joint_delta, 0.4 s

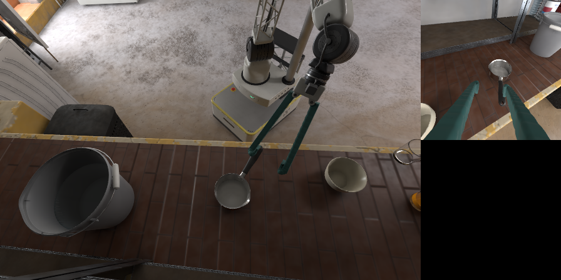R joints -56 9 112 -41 39 72, 640 565 129, 57 12 -81, 21 -98 0, 100. Torso joints 155. Camera 946 679 834, -24 -41 -88, -76 64 -8

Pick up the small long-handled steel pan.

R529490515507475466500
